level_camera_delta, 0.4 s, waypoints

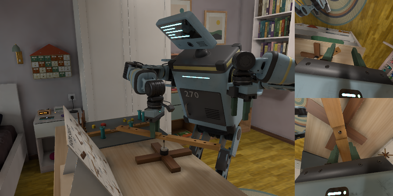R 23 371 930, -3 100 1, -46 0 -89, 32. L 350 259 816, 0 100 0, 31 0 -95, 52. Base. Camera 482, -1 22 98, 100 3 0

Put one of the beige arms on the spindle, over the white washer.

R500510500500500500491 L499500500500500500500 B500500500
